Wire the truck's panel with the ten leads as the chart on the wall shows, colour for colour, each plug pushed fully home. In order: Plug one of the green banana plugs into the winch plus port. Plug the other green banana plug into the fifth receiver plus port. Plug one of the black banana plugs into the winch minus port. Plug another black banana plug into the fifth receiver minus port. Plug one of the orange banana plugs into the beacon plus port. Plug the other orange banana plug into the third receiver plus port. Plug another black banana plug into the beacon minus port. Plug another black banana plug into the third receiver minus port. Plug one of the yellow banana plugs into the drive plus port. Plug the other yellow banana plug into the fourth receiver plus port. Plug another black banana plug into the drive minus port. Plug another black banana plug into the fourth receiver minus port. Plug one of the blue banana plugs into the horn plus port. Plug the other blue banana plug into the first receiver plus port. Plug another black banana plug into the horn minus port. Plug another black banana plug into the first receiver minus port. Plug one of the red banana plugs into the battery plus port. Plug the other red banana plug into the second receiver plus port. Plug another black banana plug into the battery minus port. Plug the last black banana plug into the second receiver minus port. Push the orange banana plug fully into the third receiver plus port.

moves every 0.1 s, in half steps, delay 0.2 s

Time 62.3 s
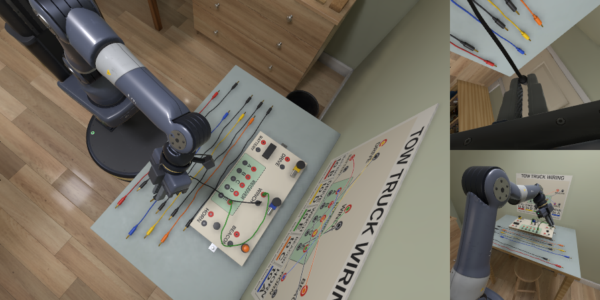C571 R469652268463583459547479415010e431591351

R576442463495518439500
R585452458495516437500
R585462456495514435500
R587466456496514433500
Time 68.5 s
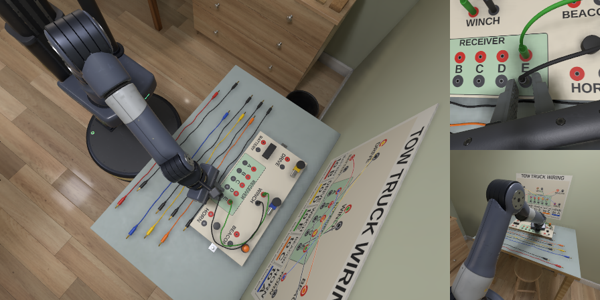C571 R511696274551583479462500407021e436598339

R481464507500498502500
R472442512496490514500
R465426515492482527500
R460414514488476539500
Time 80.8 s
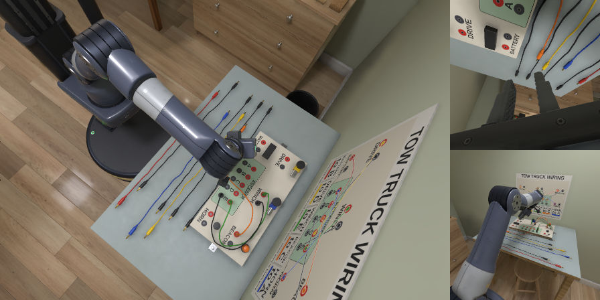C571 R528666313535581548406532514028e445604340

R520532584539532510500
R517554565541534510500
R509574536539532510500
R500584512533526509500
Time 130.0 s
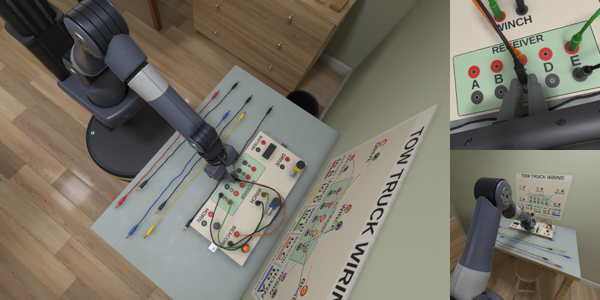C571 R523697287546581465442497418011e443598349

R498508500
hold
hold
R496506499
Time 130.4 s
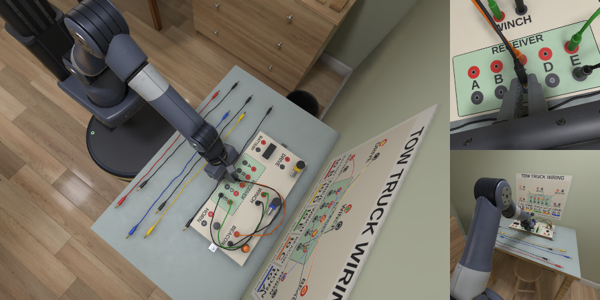C571 R523697287546582465442497419011e443598349

hold
R494508501
hold
R490508503
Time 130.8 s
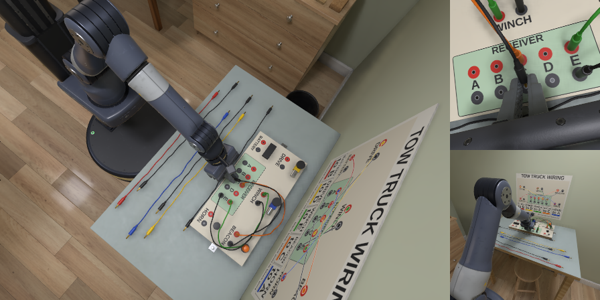C571 R523697287546582465442498419011e443598349

hold
R487508504
R485508506
R483508508
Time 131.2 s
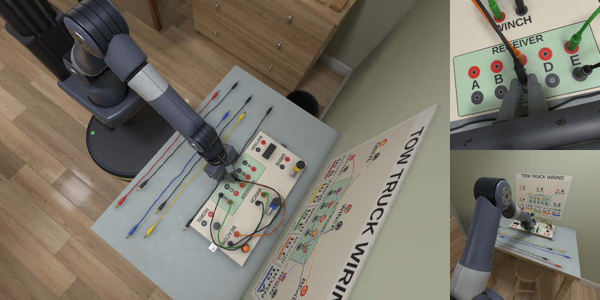C571 R523697287547581464442498419011e443598349

hold
R489510505
R493510505
R495508503
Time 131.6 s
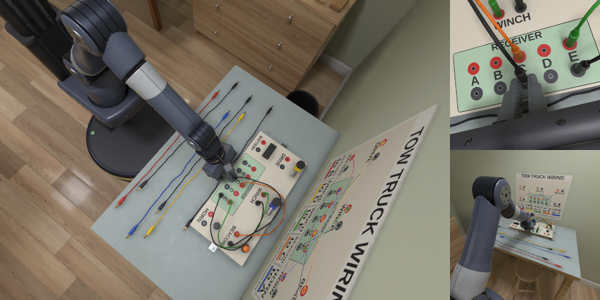C571 R522697288547581464442498419011e442597349

R494506501
hold
R496508499
hold
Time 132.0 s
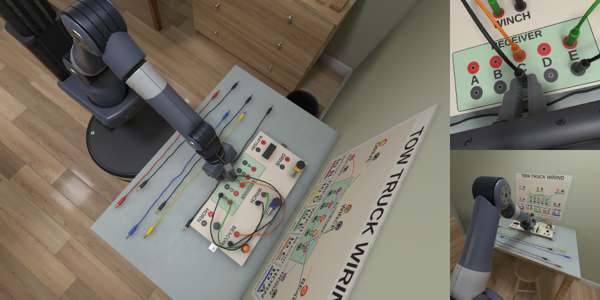C571 R522697288546581464442498419010e442597349

R496508499502498502500
hold
R500506502
R501508504
R501508506
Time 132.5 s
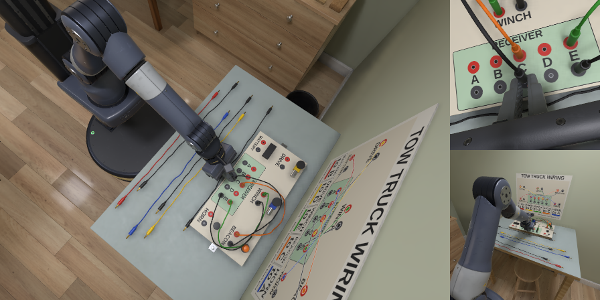C571 R522697288546582465443498418010e442597349

R503506507
R505508509
R507508509
R510508512
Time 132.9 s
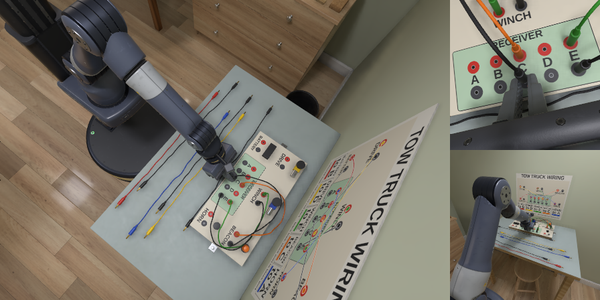C571 R522697288546582465442497419010e442597349

R508506511
R505506507502502498500
R501508504502504498500
R498508502502504500500
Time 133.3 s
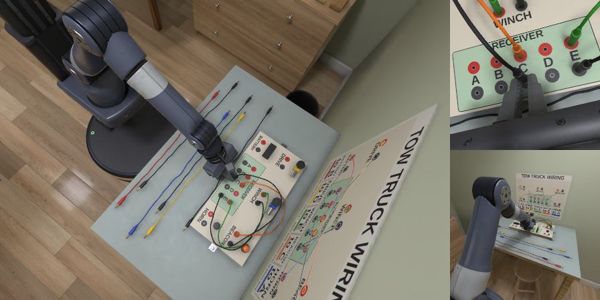C571 R522697288545582464442496419010e443597350

R498508500502504500500
hold
hold
hold
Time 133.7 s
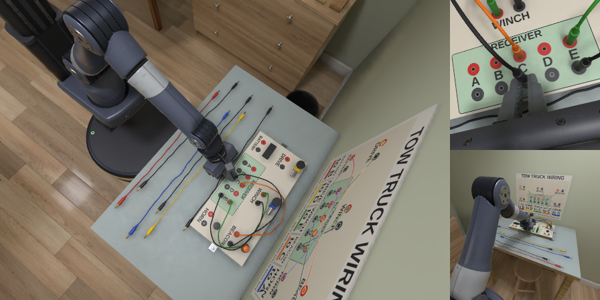C571 R522697288544581463439497421010e443597350

hold
R498508502502500502510
R498508502502500502509
hold
hold
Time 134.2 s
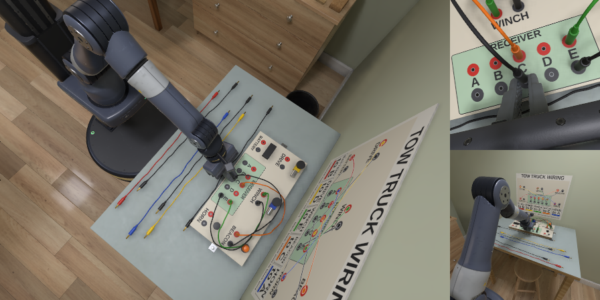C571 R522697288544582463439497421016e443597350

R499506504502500500500
R501492504506500501500
R501480506508498501500
R500478502506498499500
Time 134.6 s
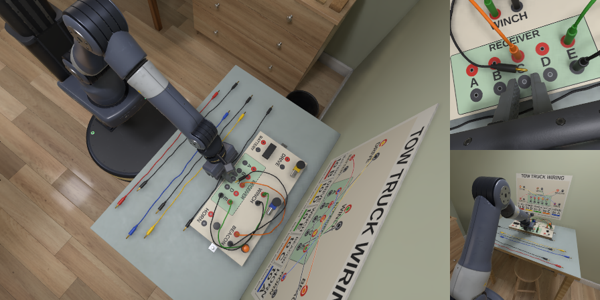C571 R522697288544582463438498421019e443597350

hold
R498498500
hold
R498500502500500500481
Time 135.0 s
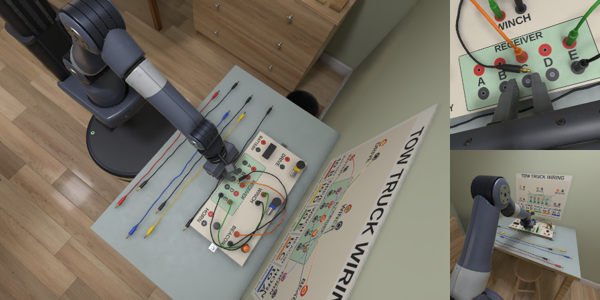C571 R522694289544583467439501421019e441596350

hold
hold
hold
hold
hold
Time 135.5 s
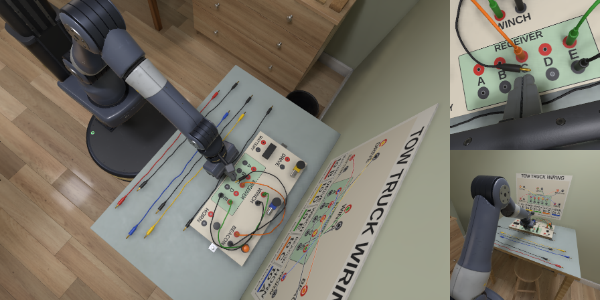C571 R522694289544583467439501421000e441596350

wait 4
R498498498
hold
R498498500
hold
hold
R495488503499496506525
R493476505498490514500
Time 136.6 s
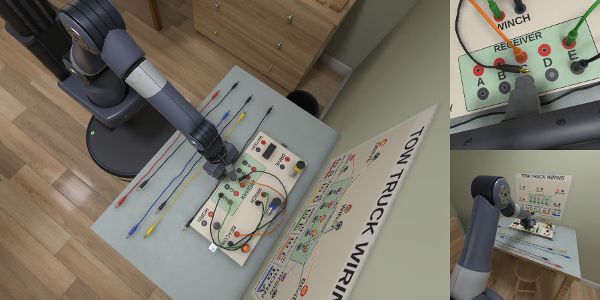C571 R522694289544583467439501421000e441596350

R495472505497482524500
R497474504496476530500
R500478502495472536500
R502482502494468542500
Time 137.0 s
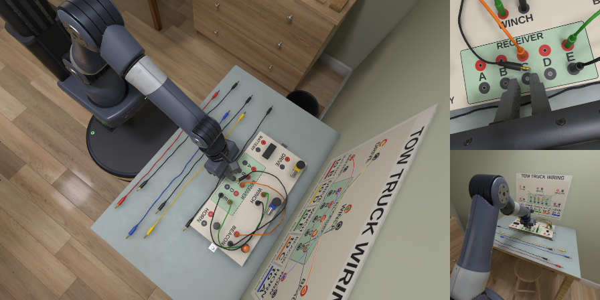C571 R522690289538587469446494416020e441596351

R506488503494466544500
R508490501494466544500
R508492499494466542500
R506494499494468542500
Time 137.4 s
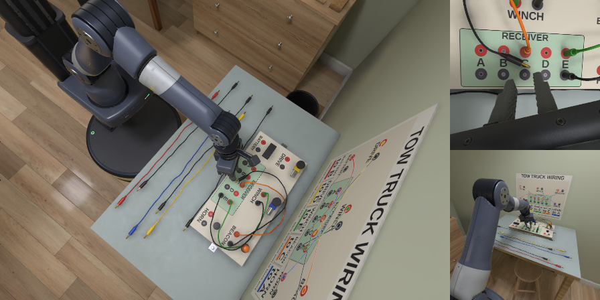C571 R522687290517594471471477407025e447600350

R508494499494468544500
R508494499494466544500
R508496499494466544500
R508498499494468542500
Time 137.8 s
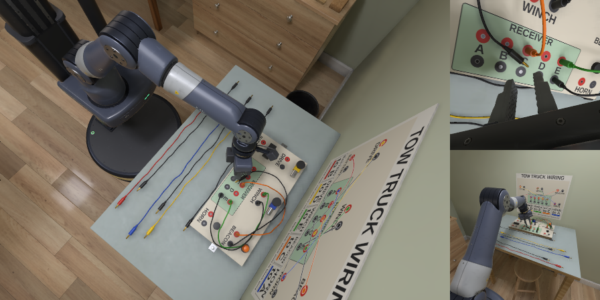C571 R524685290494595469504469405025e457608349

R508498499494466542500
R508498499494466544500
R508502497492468543500
R508504497492468541500
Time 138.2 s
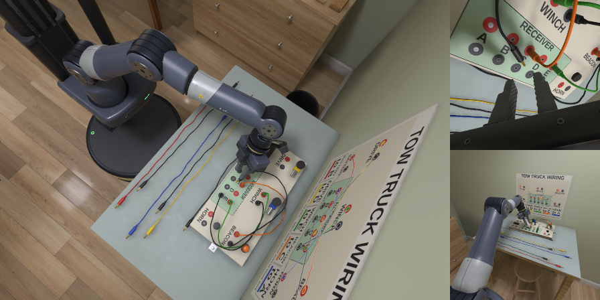C571 R527685289473588461538472412025e467620349

R507506497494468542500
R507508497495470538500
R505514497495474532500
R504514499496478526500
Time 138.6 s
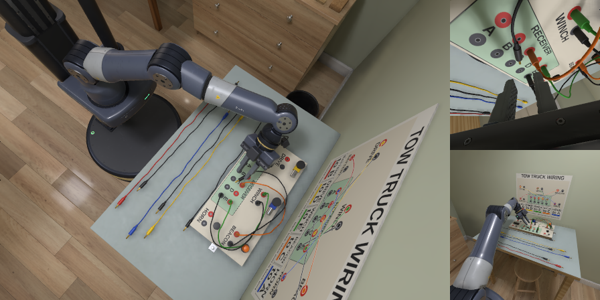C571 R529686289458574448565485426025e476633352

R502514498497486520500
R500512498496490512500
R498508498497494506500
hold
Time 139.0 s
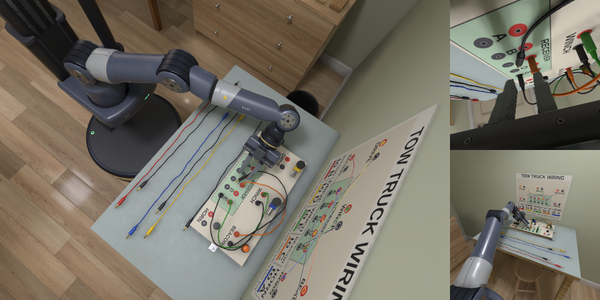C571 R530689289453564439578499438025e479640353

hold
hold
R496508499500502498500
R494516497
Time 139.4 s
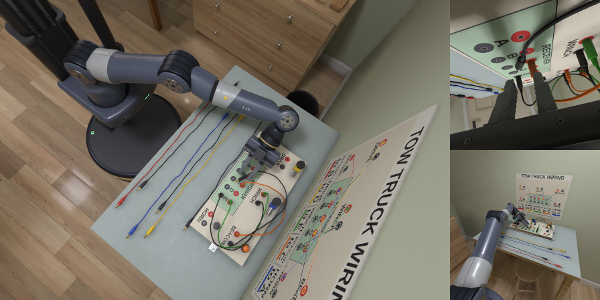C571 R530690288452561437580500440025e480640354

R494520497502502500500
R496518499
R498518500
R498514500
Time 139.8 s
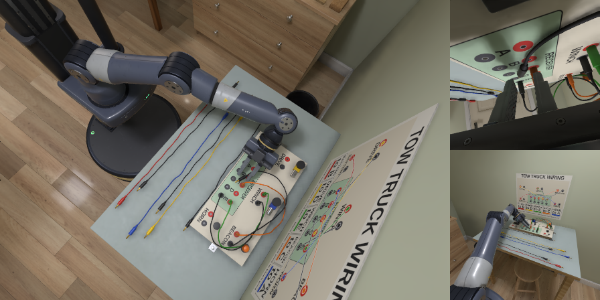C571 R530694288452562438579500439025e480641353

hold
R498502500
R498500500500500500475
hold
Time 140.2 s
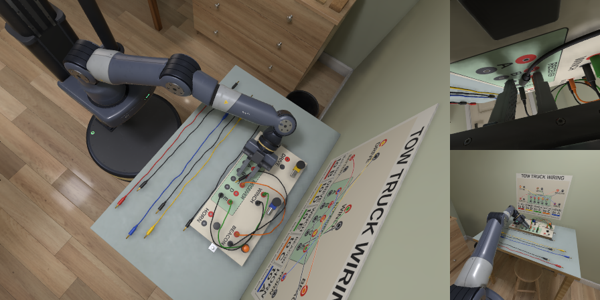C571 R530696288452562438579500439025e480643353

hold
hold
hold
hold
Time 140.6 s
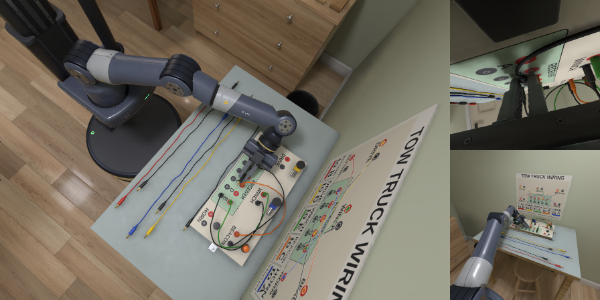C571 R530697288452562438579500439011e481643353

R493482503501502496500
R491466505501504492500
R489460505503514480500
R487470504505524468500
R485476504506530458500
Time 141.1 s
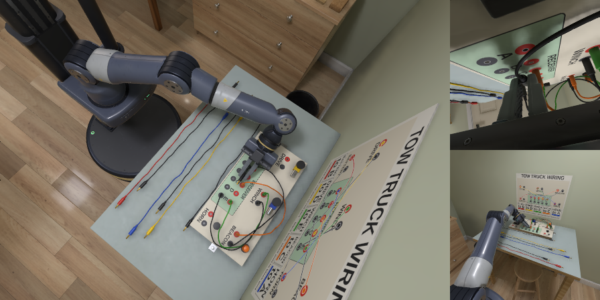C571 R529693289453563439578498438010e479639353

R485478504507532454500
R487482504507532454500
R488484502507534452500
R488484502507534452500
